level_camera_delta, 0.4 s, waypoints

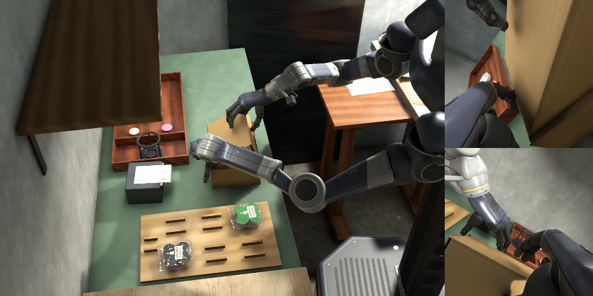R 17 1089 1258, -33 93 -16, -94 -35 -5, 58, tips 15 10 124, 24 83 125, 6 83 125, -10 41 66, -22 39 60. L -108 1175 1168, -21 98 7, 6 9 -99, 96, tips 15 12 123, 23 -105 125, 6 -106 125, -10 -40 66, -21 -39 60. Base. Camera 1250, -3 69 73, 100 4 0

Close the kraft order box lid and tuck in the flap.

R510521500499500522497t500503500i500500500m500499500r500500500l501500500 L500500500500500500499t500500500i501498499m500500500r500500501l500500500 B500500500
